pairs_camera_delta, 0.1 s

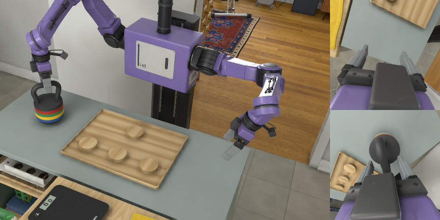R -493 -103 1539, -6 80 60, -44 -56 70, 70. L 217 126 1290, -48 65 59, 19 -58 79, 94. Base. Camera 1040, 6 -80 -60

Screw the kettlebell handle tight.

R: position x=+4 y=-25 z=-17 rotation rx=+0.0 ry=+0.0 rz=+0.1 | L: position x=+0 y=+0 z=+0 grip=+1
